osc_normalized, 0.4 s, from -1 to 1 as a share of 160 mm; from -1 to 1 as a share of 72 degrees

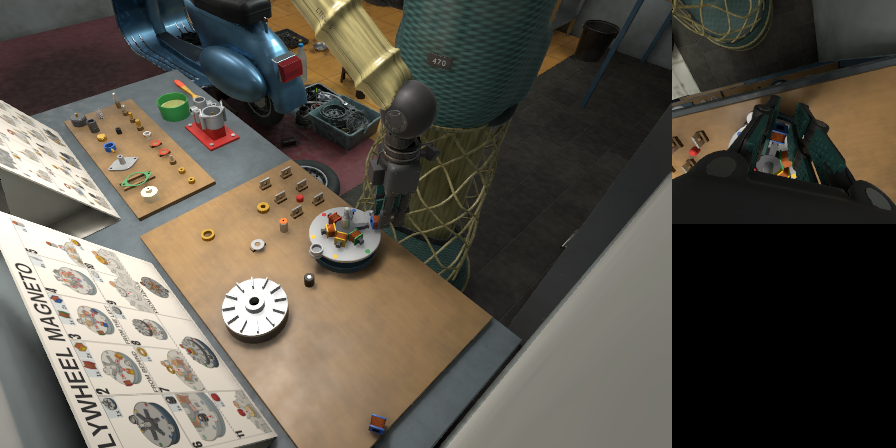R 580 56 94, 0 1 -100, 76 65 0, 21. Base. Camera 1115 207 655, -60 -30 -74, -48 88 3

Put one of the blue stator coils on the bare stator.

[0.048, -0.048, -0.055, 0.000, 0.000, 0.000, 1.00, 0.000, 0.000, 0.000]
